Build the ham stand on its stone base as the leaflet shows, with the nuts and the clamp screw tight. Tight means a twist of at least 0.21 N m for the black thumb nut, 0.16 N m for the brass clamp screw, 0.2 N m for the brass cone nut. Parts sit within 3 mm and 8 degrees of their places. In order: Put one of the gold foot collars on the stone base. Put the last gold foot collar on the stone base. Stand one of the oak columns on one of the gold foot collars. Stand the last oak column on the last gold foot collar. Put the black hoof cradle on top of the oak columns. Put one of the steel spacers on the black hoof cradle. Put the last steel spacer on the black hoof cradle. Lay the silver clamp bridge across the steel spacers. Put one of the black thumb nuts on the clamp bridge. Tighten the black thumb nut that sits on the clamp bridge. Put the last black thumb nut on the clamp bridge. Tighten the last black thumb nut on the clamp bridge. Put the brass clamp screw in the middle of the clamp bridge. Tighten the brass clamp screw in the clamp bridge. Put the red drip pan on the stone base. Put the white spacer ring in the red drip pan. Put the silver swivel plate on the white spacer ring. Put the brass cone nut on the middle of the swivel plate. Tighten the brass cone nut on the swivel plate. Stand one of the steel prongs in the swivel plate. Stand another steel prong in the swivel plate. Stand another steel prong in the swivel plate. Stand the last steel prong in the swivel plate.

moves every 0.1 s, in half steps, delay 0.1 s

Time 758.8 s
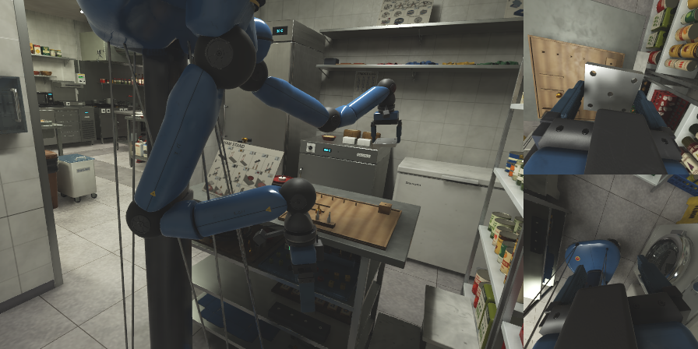C515 R522607396515599499498499400094e438566402 L637545579519598509583489445092e562521542

B448519489
B446520489
B444521489
B442521489
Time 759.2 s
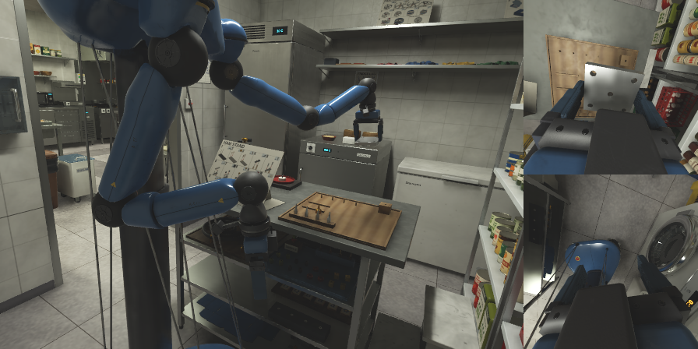C515 R497607405515599498495499400094e414566414 L619545584520598508581489443092e543521549

B440522488
B439523488
B439523487
B438522488
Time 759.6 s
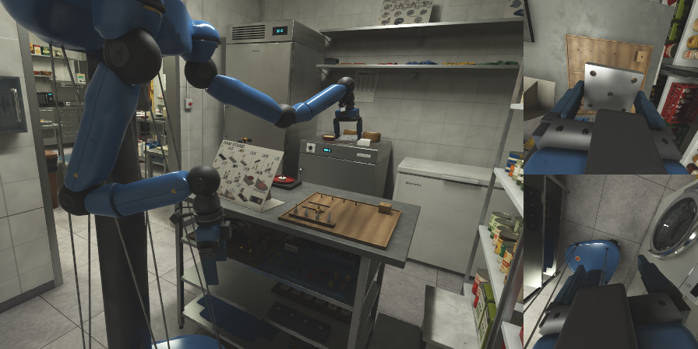C515 R470607416515599498491499400094e387566428 L598545591520598508579488440092e521521559

B437523488
B437523487
B438523487
B438523488
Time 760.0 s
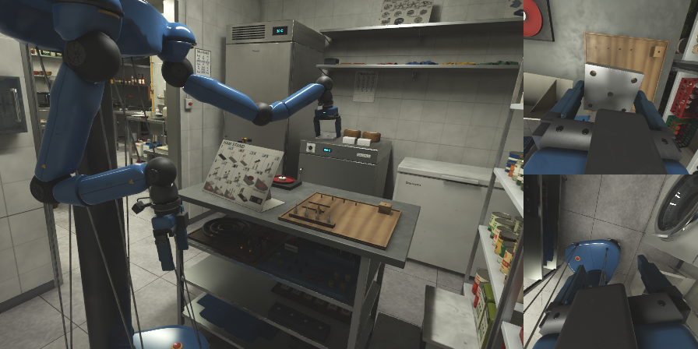C515 R441607428514599497487499401094e360566444 L576545598520598507576488437092e498521569

B439523488
B439522488
B441522488
B442522488
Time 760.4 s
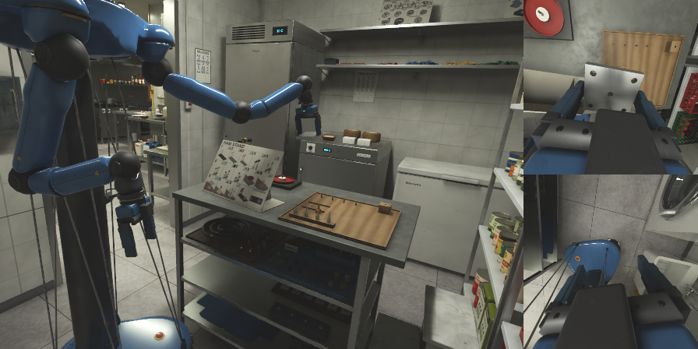C515 R415607442514599496484499401094e333566460 L555545607521598506574488434092e476521580

B444521489
B446519490
B449519490
B451518490
